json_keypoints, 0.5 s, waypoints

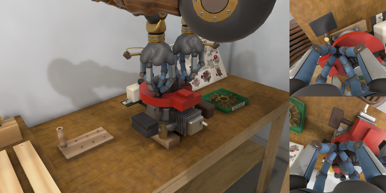R 583 -94 983, 0 0 -100, 24 97 0, 19, tips 0 -19 177, 20 -1 177, 0 20 178, -19 0 178. L 556 69 981, 0 -1 -100, 86 51 0, 19, tips 0 19 177, 20 -1 177, -1 -19 177, -19 0 177. Base. Camera -173 508 1373, 79 -41 -45, -48 -88 -4
{"right": {"points": [582.6, -94.2, 1102.8, 578.1, -113.1, 982.7, 587.5, -75.2, 982.8], "thumb": [0.0, -19.0, 177.3], "index": [19.8, -0.8, 177.2], "middle": [0.4, 19.7, 177.6], "ring": [-18.9, -0.1, 177.7]}, "left": {"points": [555.4, 69.5, 1101.4, 572.5, 78.6, 981.3, 538.9, 58.5, 981.4], "thumb": [0.0, 19.3, 177.2], "index": [19.6, -0.6, 177.0], "middle": [-0.5, -19.5, 177.1], "ring": [-19.1, 0.3, 177.1]}, "base": [0.0, 0.0, 0.000]}

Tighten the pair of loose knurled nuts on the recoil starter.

{"right": {"points": [582.8, -92.9, 1104.0, 571.7, -98.4, 984.0, 594.0, -88.1, 984.0], "thumb": [0.0, 3.9, 162.1], "index": [-13.0, 1.6, 154.2], "middle": [-1.9, -14.3, 153.5], "ring": [14.3, -1.6, 153.6]}, "left": {"points": [556.2, 68.8, 1102.4, 567.0, 64.2, 982.4, 544.5, 72.5, 982.4], "thumb": [0.0, -3.4, 162.4], "index": [-13.3, 2.3, 154.0], "middle": [0.5, 12.5, 154.3], "ring": [13.5, -0.6, 154.1]}, "base": [-0.1, 0.0, 0.000]}
